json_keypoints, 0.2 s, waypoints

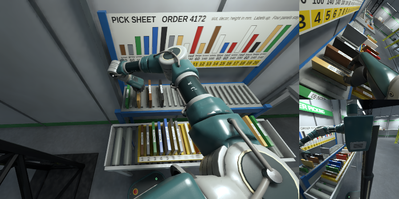R 613 -192 1032, 9 -3 -100, -41 -91 -1, 14, tips 15 26 125, 15 68 125, 6 43 74, -10 40 66, -21 39 60. Base. Head -26 52. Camera 123 -36 1578, 55 -27 -79, -44 -90 0
{"arm": {"points": [602.0, -188.4, 1151.0, 620.3, -176.7, 1031.8, 606.3, -208.1, 1031.5], "thumb": [14.7, 26.1, 124.7], "index": [15.1, 67.5, 125.2], "middle": [5.9, 43.4, 73.7], "ring": [-9.9, 40.1, 65.8], "little": [-21.1, 38.9, 59.5]}, "base": [0.0, 0.0, 0.000], "head": [-0.455, 0.909]}

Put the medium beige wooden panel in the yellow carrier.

{"arm": {"points": [623.2, -191.1, 1145.1, 642.3, -179.7, 1026.0, 628.5, -210.8, 1025.6], "thumb": [14.8, 26.2, 124.7], "index": [14.9, 67.7, 125.7], "middle": [5.7, 43.7, 73.9], "ring": [-9.9, 40.3, 65.3], "little": [-20.9, 38.8, 59.6]}, "base": [-0.1, 0.0, 0.000], "head": [-0.452, 0.907]}
